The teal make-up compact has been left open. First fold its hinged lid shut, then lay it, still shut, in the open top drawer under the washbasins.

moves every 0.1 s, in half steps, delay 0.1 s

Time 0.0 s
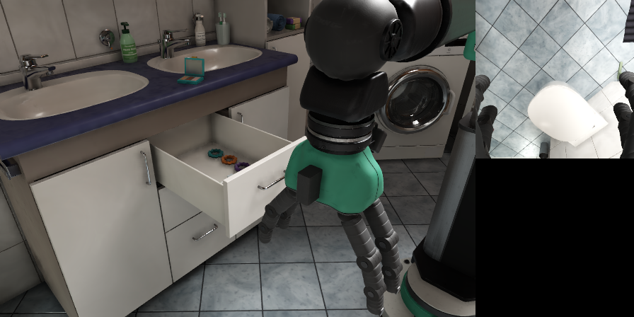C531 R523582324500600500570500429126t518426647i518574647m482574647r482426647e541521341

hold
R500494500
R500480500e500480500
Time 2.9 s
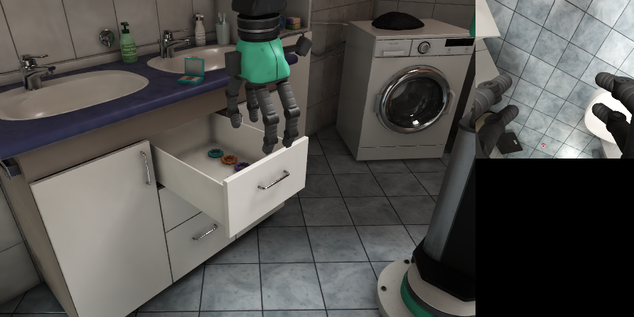C531 R507568387503600507545505411084t518449646i518550646m482550646r482450646e527507397

R473500602504514500500
R473498602504514500500
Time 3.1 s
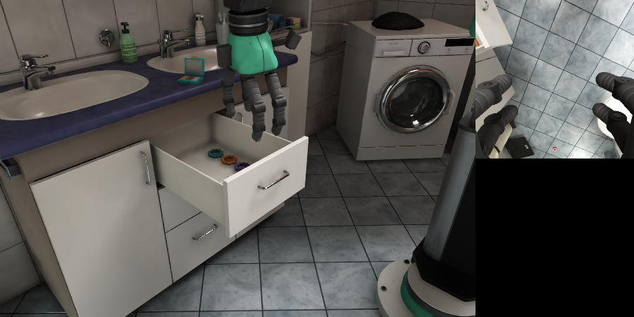C531 R504568399504600509540506408084t518449646i518550646m482550646r482450646e524507406

R473498602504514500500
R473500602506514501500
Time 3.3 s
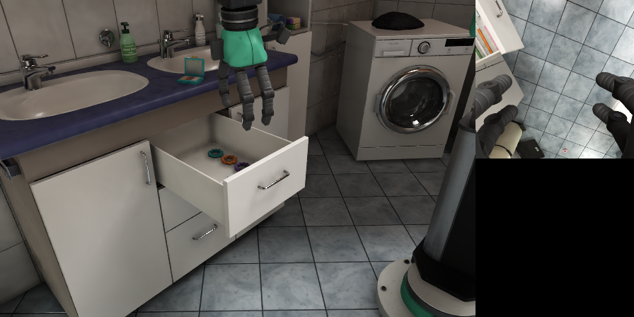C531 R501568410504599510535508406084t518449646i518550646m482550646r482450646e521507416

R473500602506514501500
R474498601504514500500
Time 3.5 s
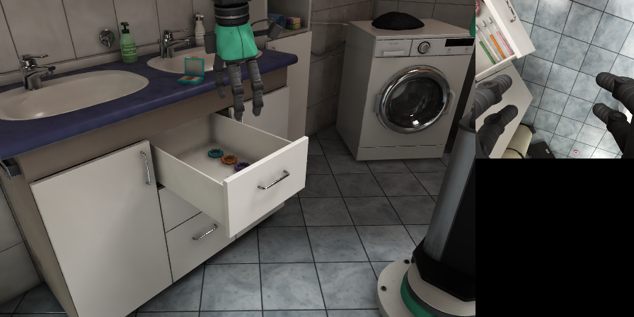C531 R498568421504599512530510405085t518449646i518550646m482550646r482450646e518507425

R473498602504514500500
R475498603506514501500
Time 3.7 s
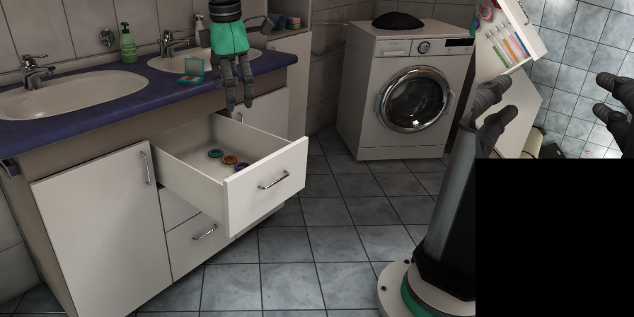C531 R495568432505599512524511404085t518449646i518550646m482550646r482450646e516507434

R475500603506514501500
R473500602504514500500
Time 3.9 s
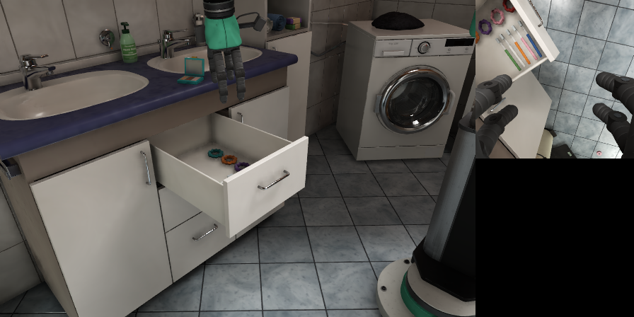C531 R492568444505599514519513403085t518449646i518550646m482550646r482450646e513507443

R473498602504514500500
R473498602506514501500
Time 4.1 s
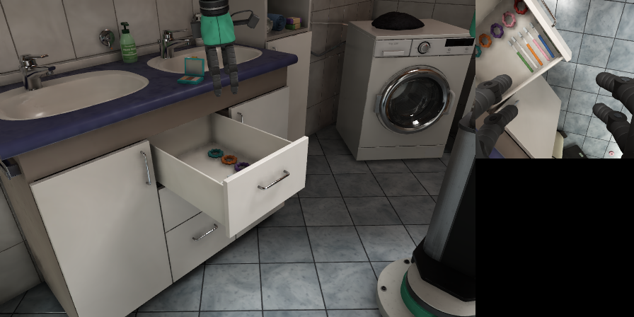C531 R489568455506599515514514402085t518449646i518550646m482550646r482450646e510507453

R473498602505514503500
R473498602505514503500
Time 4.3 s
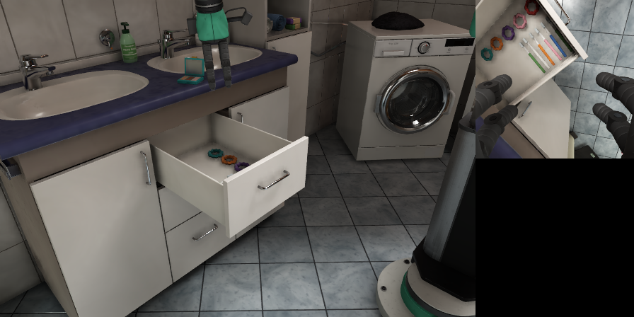C531 R486567467506598517508516402085t518449646i518550646m482550646r482450646e507507462

R475498603506516501500
R473498602506516501500
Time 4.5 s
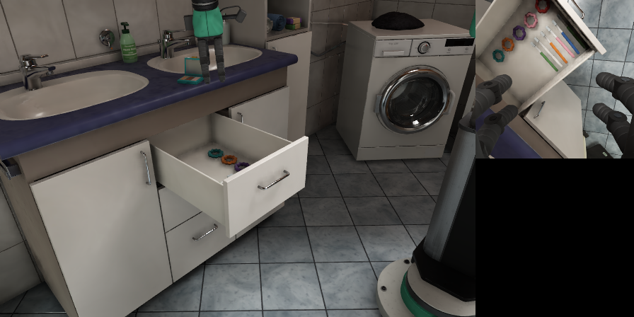C531 R484567478506598518503518402085t518449646i518550646m482550646r482450646e504507471

R473498602503514502500
R473498602503514502500
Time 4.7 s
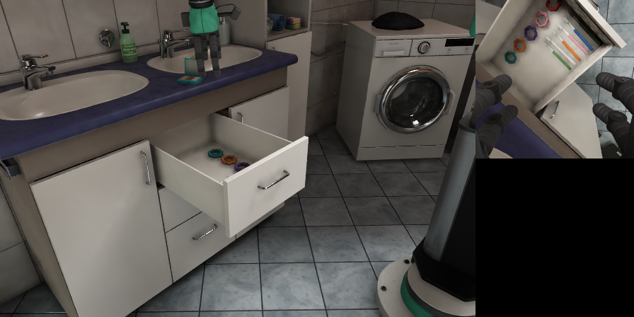C531 R480567489507598519497520402085t518449646i518550646m482550646r482450646e500507481

R473498602506514501500
R473498602506514501500
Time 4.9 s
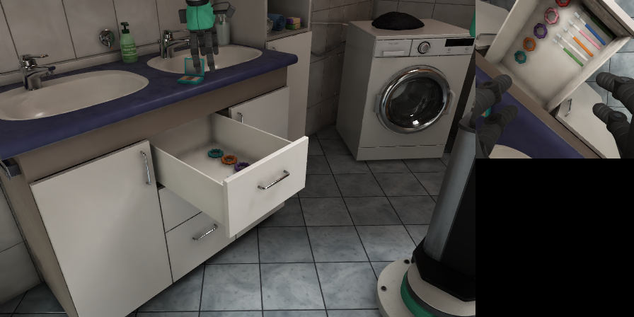C531 R478567501508598520491521403085t518449646i518550646m482550646r482450646e497507490

R475498603505514503500
R475498603505514503500
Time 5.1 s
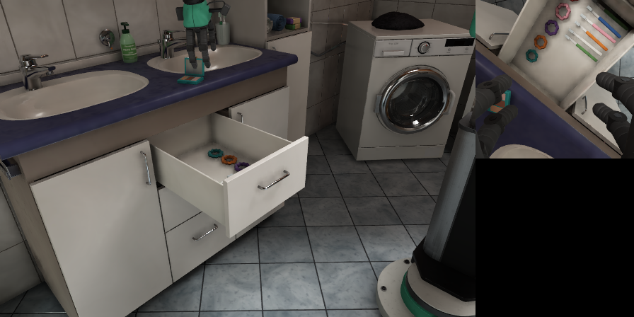C531 R475567512508597522486523404085t518449646i518550646m482550646r482450646e494507500

R474498601506514501500
R473498602506514501500
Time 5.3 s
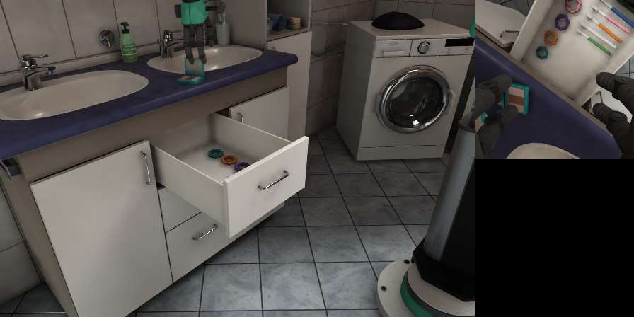C531 R472566524509597523480524405085t518449646i518550646m482550646r482450646e490507509

R473498602505514503500
R473498602505512503500
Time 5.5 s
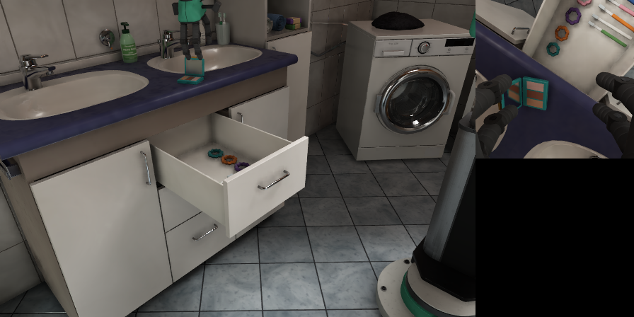C531 R469566535509597524475526407085t518449646i518550646m482550646r482450646e487507518

R474498601505512503500
R478498589503508502500
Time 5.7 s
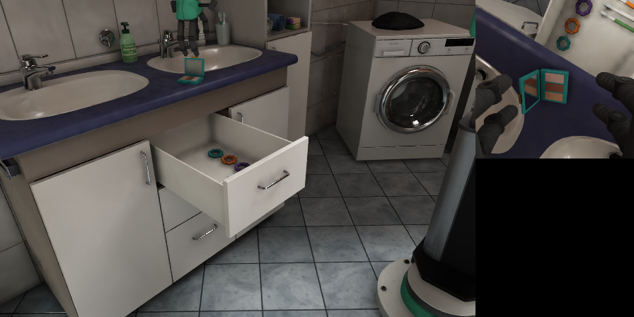C531 R466566546509596525471527408085t518449646i518550646m482550646r482450646e484507528

R480498574
R484498555
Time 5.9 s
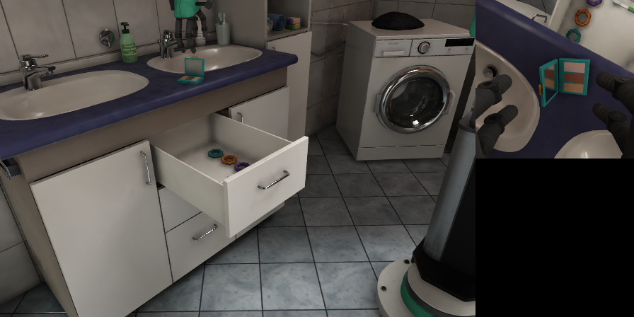C531 R464566554510596526468528409085t518449646i518550646m482550646r482450646e482507532

R490500541
R497500521
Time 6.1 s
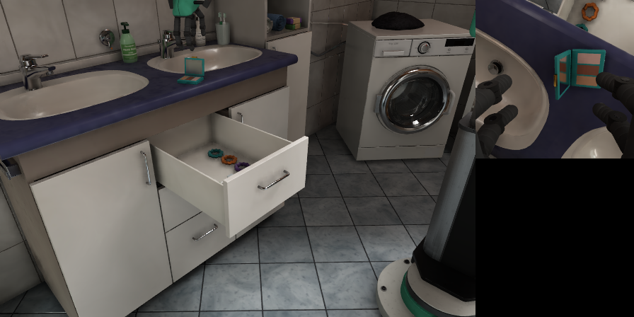C531 R462566561509596526468528409085t518449646i518550646m482550646r482450646e480507540

hold
hold
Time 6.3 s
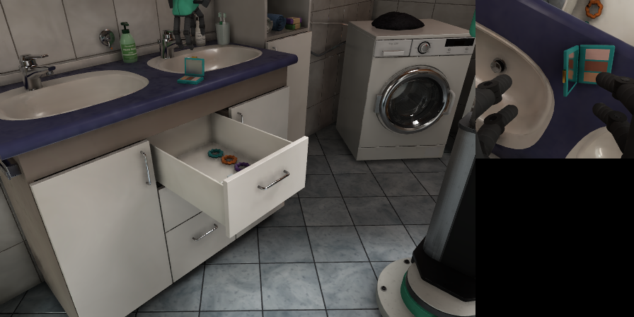C531 R462566563509596526468528409085t518449646i518550646m482550646r482450646e480507540

hold
hold
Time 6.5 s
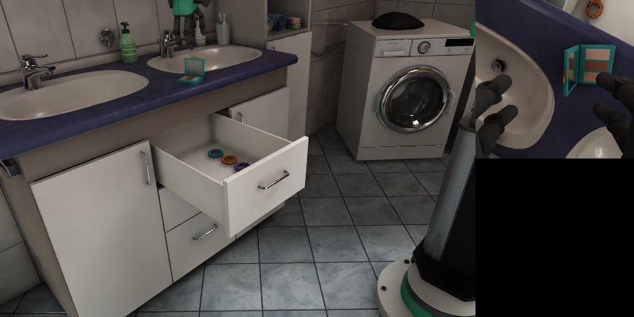C531 R462566563509596526468528409085t518449646i518550646m482550646r482450646e480507540

R498504499
R500514500e499516497
R500530500e499530497
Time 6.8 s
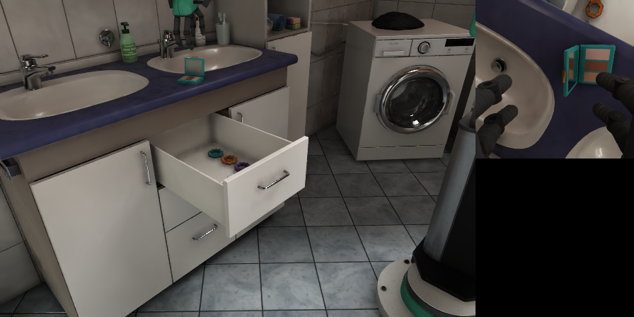C531 R461566563509596526468528409085t518449646i518550646m482550646r482450646e480508540

R500546500e500540500
R500556500e501544503
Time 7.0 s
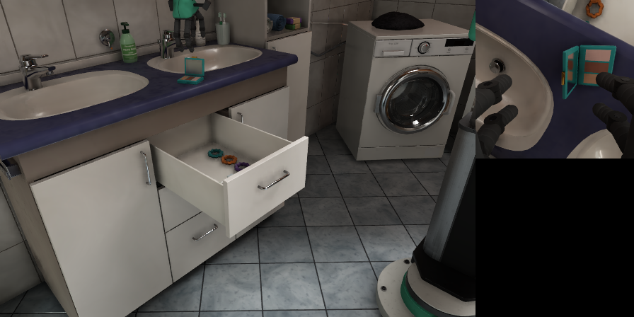C531 R462570563509596526468528409085t518449646i518550646m482550646r482450646e480512540

R500556500e501544503
R500556500503500499500e500544500
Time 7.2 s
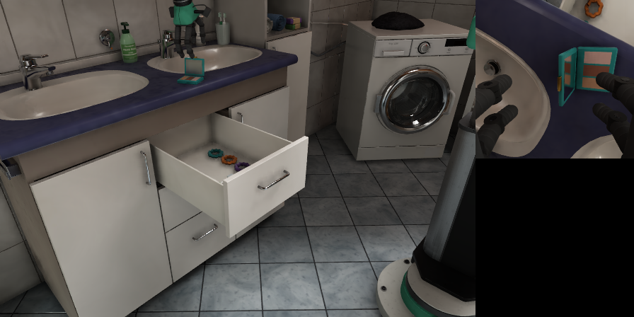C531 R462576563509596525468527409085t518449646i518550646m482550646r482450646e480518541

R500556500e500544500
R500554500e500544500
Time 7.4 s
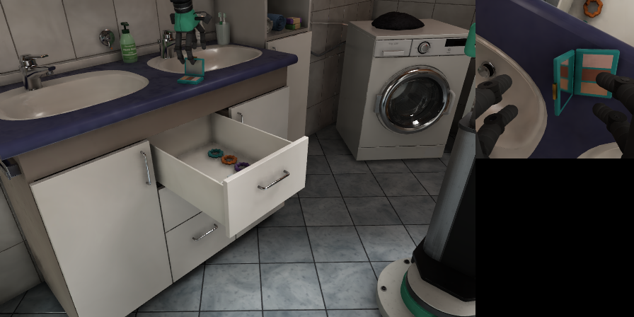C531 R462581563509596525468527409085t518449646i518550646m482550646r482450646e480523541

R500544500e498544496
R500528500e497530494
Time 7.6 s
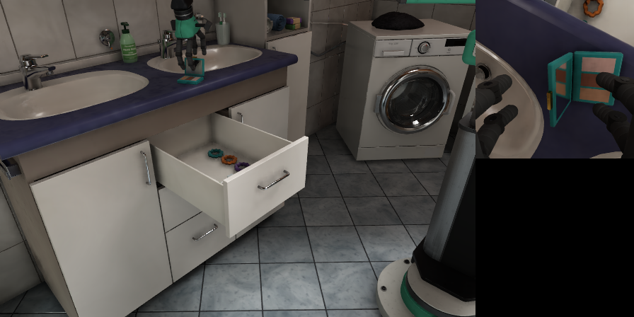C531 R462585563509596526468527409085t518449646i518550646m482550646r482450646e480528540

hold
hold
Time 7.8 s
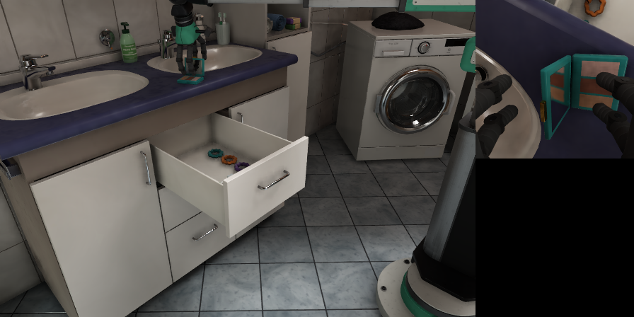C531 R462588563509596527468528410085t518449646i518550646m482550646r482450646e480529540

hold
hold
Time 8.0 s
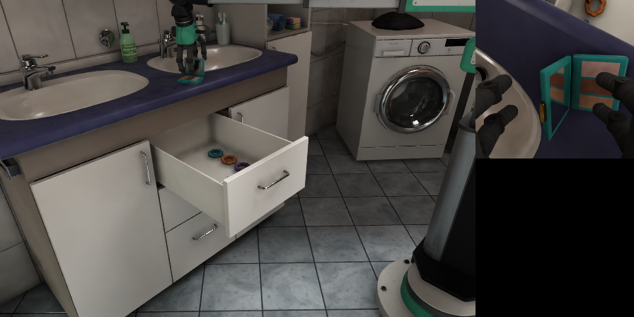C531 R462588563509596527468528410085t518449646i518550646m482550646r482450646e480529540

hold
R498500492
R494500483500502500500
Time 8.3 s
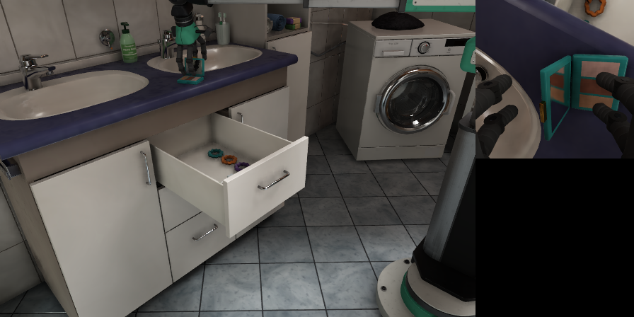C531 R462588563509596527468528410085t518449646i518550646m482550646r482450646e480529539

R490500473
R487500467
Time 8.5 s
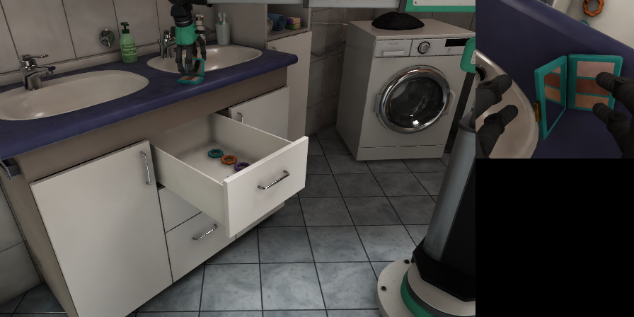C531 R461588560510596527468528410085t518449646i518550646m482550646r482450646e479529537

R486500464
R486500464
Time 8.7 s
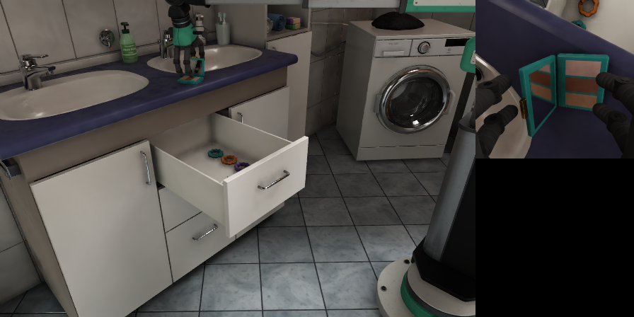C531 R460588558510596527467528410085t518449646i518550646m482550646r482450646e478529535

R487498462503500499500
R485498461
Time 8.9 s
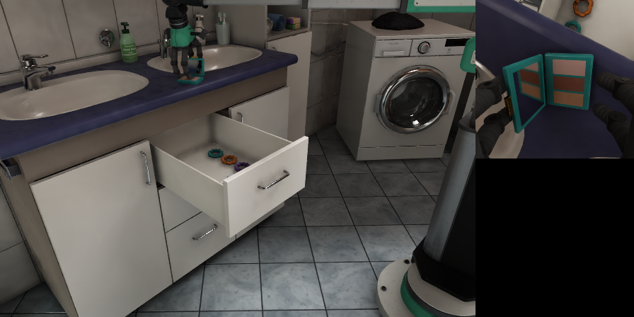C531 R458588553510596527467529410085t518449646i518550646m482550646r482450646e476529529

R486500464500500500500
R488502465495500501500
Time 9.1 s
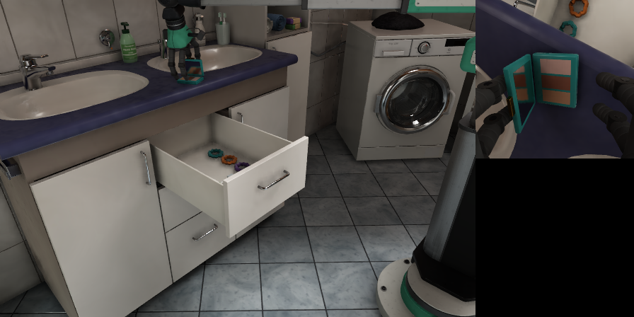C531 R457588549510595528467530410085t518449646i518550646m482550646r482450646e475529527

R488506465488500505500
R489508468484500507500
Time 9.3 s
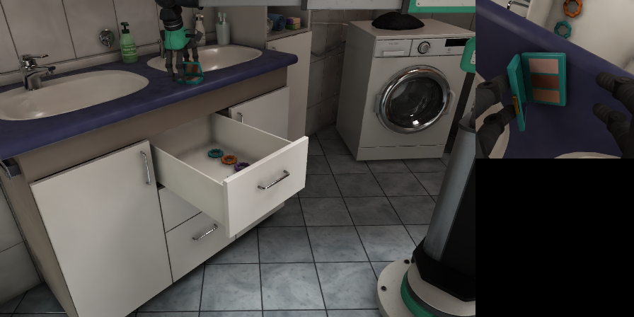C531 R455588544509596525467527409085t518449646i518550646m482550646r482450646e474529524

R491510476483500506500
R494508483480500507500
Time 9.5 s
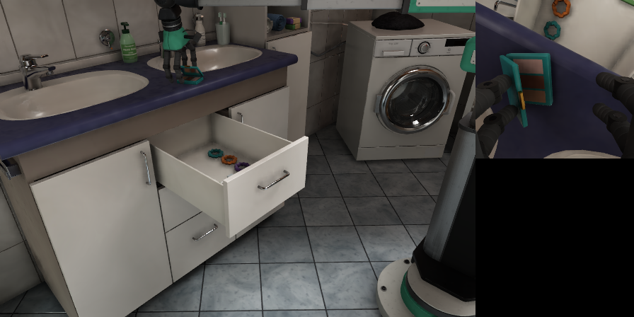C531 R454589541507598519467520408085t518449646i518550646m482550646r482450646e474529525

R495506488477500508500
R498504492479500509500
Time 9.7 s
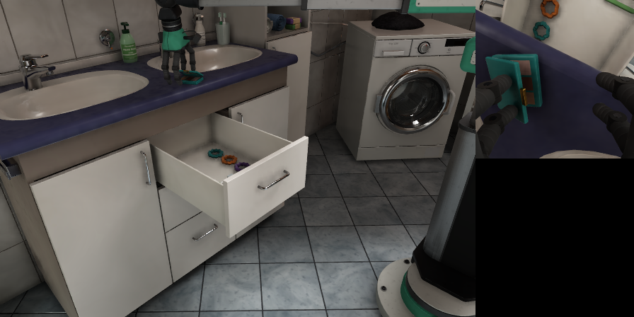C531 R453590539504599512466512407085t518449646i518550646m482550646r482450646e475529528

R499502495483500506500
R499502497488500505500
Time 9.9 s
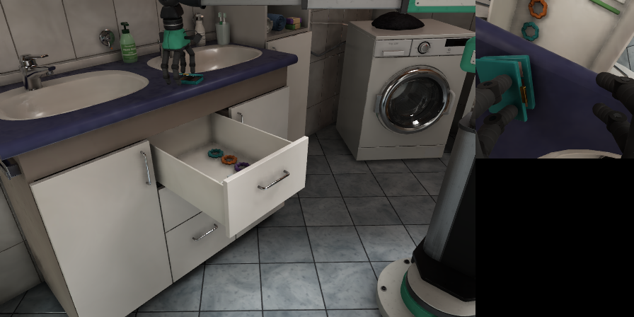C531 R453590538501600504466504406085t518449646i518550646m482550646r482450646e476529531

hold
hold
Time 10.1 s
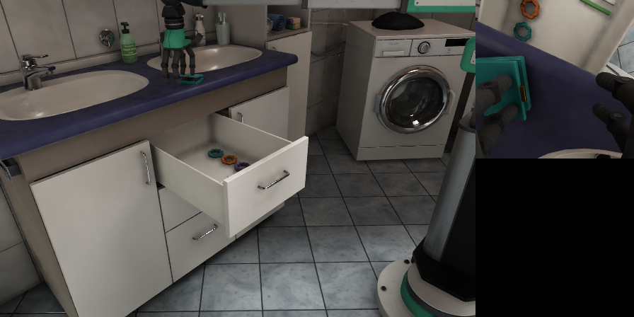C531 R452590538500600500466500406085t518449646i518550646m482550646r482450646e477529532

hold
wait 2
R500502500
